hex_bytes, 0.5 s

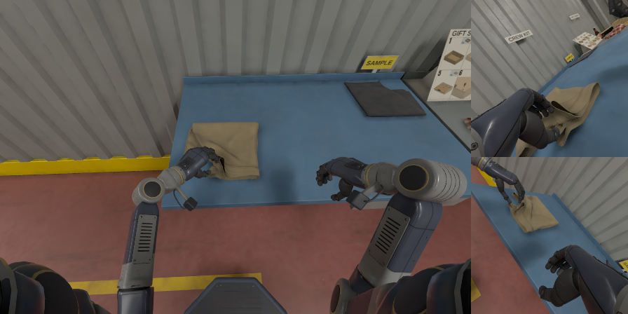R 254 494 267, 0 100 0, -41 0 91, 34, tips 15 22 124, 21 71 125, 4 71 125, -12 72 121, -27 74 109. L -83 573 398, 35 83 44, -48 56 -68, 30, tips 15 -24 124, 21 -69 126, 4 -70 126, -13 -70 122, -28 -71 109. Base. Head 0 53. Camera 1446, 0 80 61, 100 0 0

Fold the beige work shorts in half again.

800800800800800800A4D8008008008008008008008008008008008008008008007FC872769800800800AE7800800800800800800800800800800800800800800800800800800800800
